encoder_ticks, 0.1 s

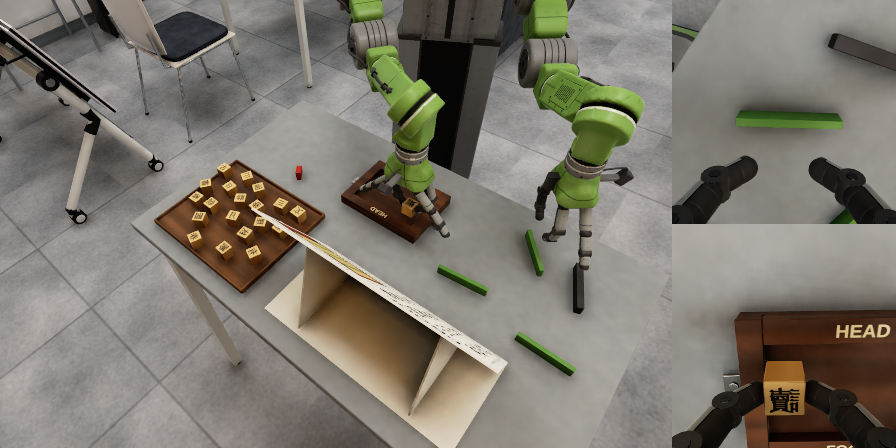R joints -25 -11 68 49 130 133 -89, 474 -13 70, 1 -1 -100, -42 -91 0, 126, tips 18 -103 128, 18 102 130, -18 19 147, -18 -19 147. L joints 11 -15 64 65 118 150 -58, 476 271 94, 0 0 -100, 97 24 0, 126, tips 18 104 128, 18 -104 128, -18 -25 147, -18 25 147. Torso joints 756. Base. Camera 1099 54 782, -60 -22 -77, -26 96 -6
1758,1922,2821,2601,3533,3561,1036,126,18,-103,128,18,102,130,-18,19,147,-18,-19,147,2169,1875,2781,2782,3392,3757,1383,126,18,104,128,18,-104,128,-18,-25,147,-18,25,147,756,0,0,2048

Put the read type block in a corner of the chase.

1755,1921,2817,2607,3533,3550,1039,126,18,-104,128,18,104,128,-18,11,145,-18,-11,145,2169,1874,2781,2782,3392,3757,1383,126,18,104,128,18,-103,128,-18,-25,147,-18,25,147,756,0,0,2048
